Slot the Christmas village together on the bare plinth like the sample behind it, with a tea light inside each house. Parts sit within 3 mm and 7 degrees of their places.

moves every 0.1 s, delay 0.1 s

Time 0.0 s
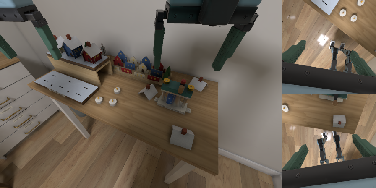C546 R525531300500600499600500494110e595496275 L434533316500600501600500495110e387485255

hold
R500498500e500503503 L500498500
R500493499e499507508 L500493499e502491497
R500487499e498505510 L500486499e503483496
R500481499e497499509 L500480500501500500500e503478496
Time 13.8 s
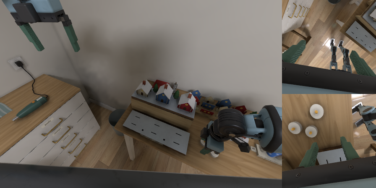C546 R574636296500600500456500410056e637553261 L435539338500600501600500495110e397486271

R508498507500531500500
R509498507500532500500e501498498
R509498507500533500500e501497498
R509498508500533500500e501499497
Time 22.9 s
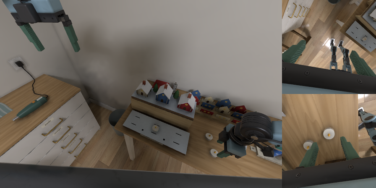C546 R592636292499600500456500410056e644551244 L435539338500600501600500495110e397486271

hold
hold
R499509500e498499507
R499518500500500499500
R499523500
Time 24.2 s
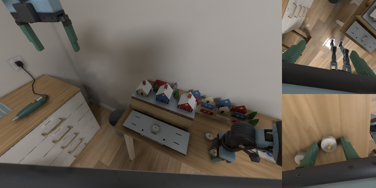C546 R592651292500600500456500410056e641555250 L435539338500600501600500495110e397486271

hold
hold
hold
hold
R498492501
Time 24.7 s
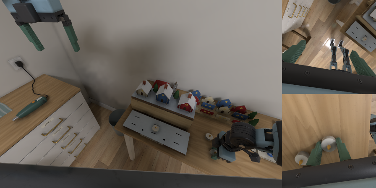C546 R592651292500600500456500410035e641555250 L435539338500600501600500495110e397486271

R494484503
R481480508
R468480512
R459481516500500500500e484498535
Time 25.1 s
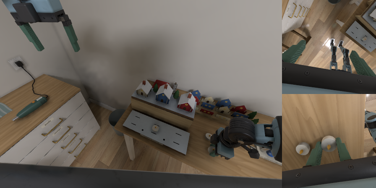C546 R586645294500600500456500410035e641554252 L435539338500600501600500495110e396486271

R456484519
R454487519
R453490519500500501500
R454493518
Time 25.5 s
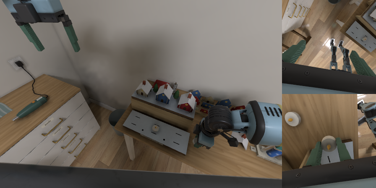C546 R567638302500600500456500410035e632554268 L435539338500600501600500495110e397486271

R459497516e469502534
R470503512
R482508508
R492507503
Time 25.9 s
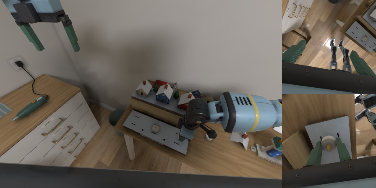C546 R552638309500600500456500410035e620556282 L435539338500600501600500495110e397486271

hold
hold
R500500500
R500501500
R500507500
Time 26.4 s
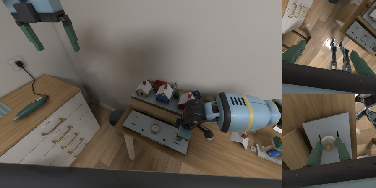C546 R551639309500600500456500410035e618557284 L435539338500600501600500495110e397486271

R500514500499500499500
R500517500
R499516500
R499509500
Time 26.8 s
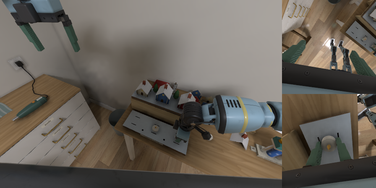C546 R551644309501600499456500410035e616560284 L435539338500600501600500495110e397486271

R500503500
hold
hold
R500500500500500500515
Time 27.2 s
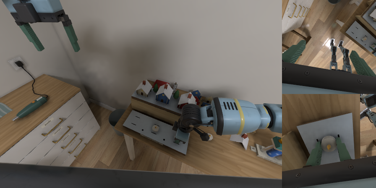C546 R551646309501600499456500410035e616561284 L435539338500600501600500495110e397486271

hold
hold
hold
R500499500
R500492500
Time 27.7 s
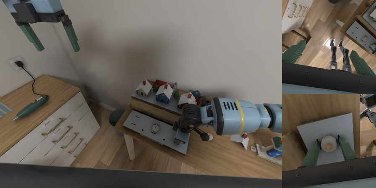C546 R551646309501600499456500410050e616561284 L435539338500600501600500495110e397486271

R502483499500499500500
R510475495500493500500
R521473488500487500506
R532480482500483500500
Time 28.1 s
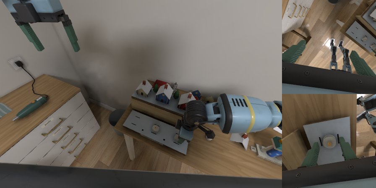C546 R554638307501600500463500407050e619557283 L435539338500600501600500495110e397486271

R541489479500480500500e532485466
R546494485500478500500e531486462
R547495494500478500500
R547496507500478499500
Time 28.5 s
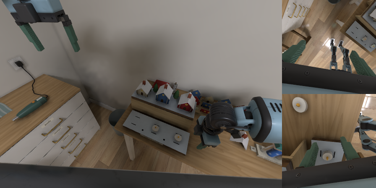C546 R571633301500600500492500400056e632551269 L435539338500600501600500495110e396486271

R545496519500479499500
R540499525500480500500
R535503526500481500500
R524508519500487499500
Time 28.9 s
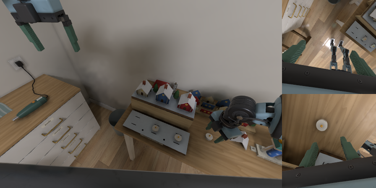C546 R590632308499600500523500403056e639548258 L435539338500600501600500495110e397486271

R513511511500493499500
R504509504500497500500
hold
R500500500
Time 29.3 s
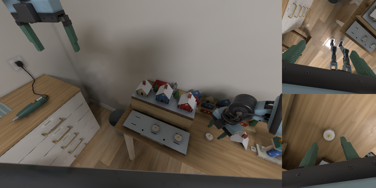C546 R595636312500600500532500405056e639549258 L435539338500600501600500495110e397486271

hold
R500501500
R499506500
R499512499
R499517500e496503507
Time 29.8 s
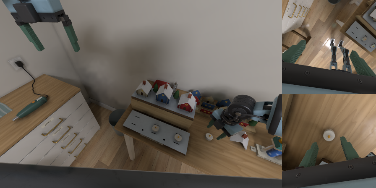C546 R595638312500600500532500405056e638549259 L435539338500600501600500495110e397486271

R499520500
R500521500
R500521499
R500518500
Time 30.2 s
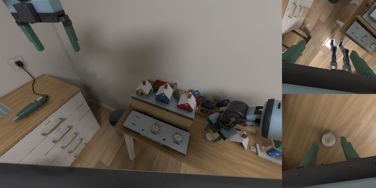C546 R595646312500600500532500405056e637552261 L435539338500600501600500495110e397486271

R500514500
R500508500
hold
hold
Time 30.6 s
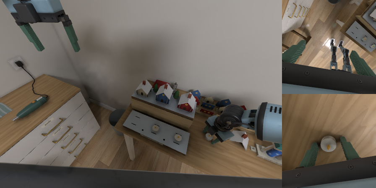C546 R595651312500600500532500405056e635555263 L435539338500600501600500495110e397486271

R500500500500500500476
hold
hold
hold
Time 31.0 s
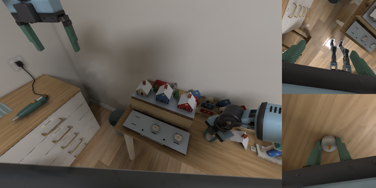C546 R595651312500600500532500405035e635555263 L435539338500600501600500495110e397486271

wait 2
R500491500
R499480500
R497467499
R493459498
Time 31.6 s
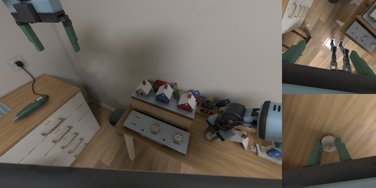C546 R594647313500600500532500405035e636553262 L435539338500600501600500495110e397486271

R484455497e503482497
R475458494
R464469492
R455481491
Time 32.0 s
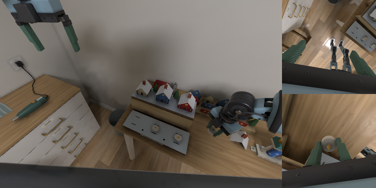C546 R588629311500600500532500405035e638546260 L435539338500600501600500495110e397486271

R450492493
R448498497e475500536
R448500503e469500539
R449500509e466501538
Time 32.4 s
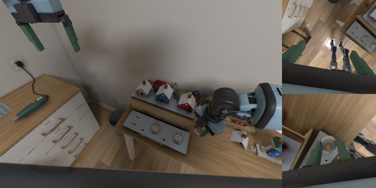C546 R567624308500600500532500405035e630545272 L435539338500600501600500495110e397486271

R449501513e462503537
R450501515e460504534
R451499518e459504530
R451499519e457504527
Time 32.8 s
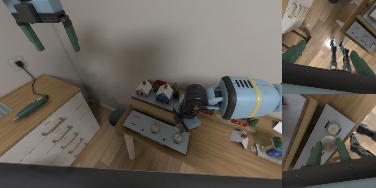C546 R545624314501600500532500405035e613546288 L435539338500600501600500495110e397486271

R452500521e456504524
R453501521e455504520
R453502522e454505517
R453503522
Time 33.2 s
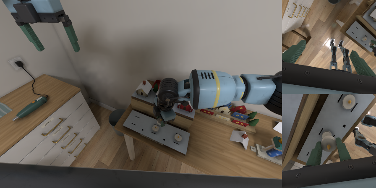C546 R524624322501600500532499405035e594548299 L435539338500600501600500495110e397486271

R454509521500499501500
R455513521
R461521518
R469527515
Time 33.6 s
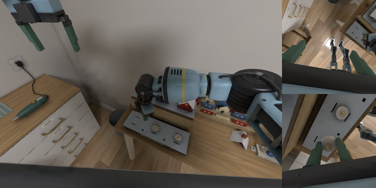C546 R504628332500600499533499406035e572553304 L435539338500600501600500495110e397486271

R482527510
R492522505
R499512502
hold
